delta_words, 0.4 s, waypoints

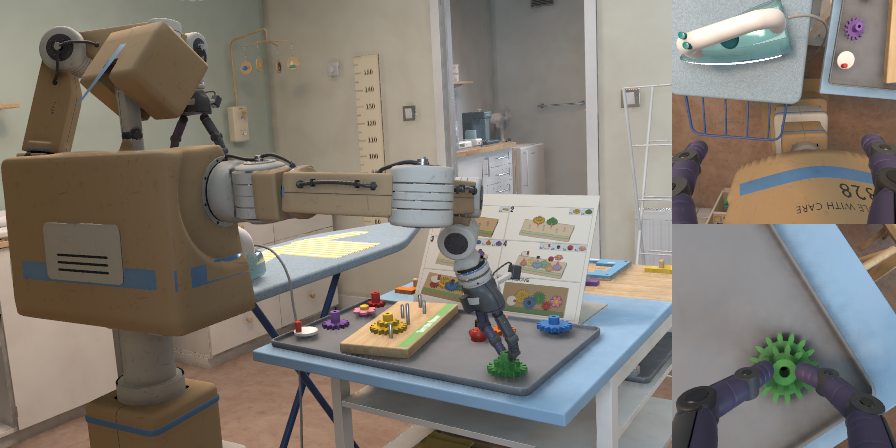R 273 441 1233, 34 94 11, 32 0 -95, 16, tips 0 -16 145, 0 16 146. L -308 76 1565, 0 100 0, 86 0 -51, 126, tips 0 75 146, 0 -74 147. Base. Camera 489, -1 15 99, 100 7 0

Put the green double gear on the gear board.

R left 2 up 47 away 8 ccw 1 close 15t500508497i500488495 L right 0 tipaway 0 B500500500
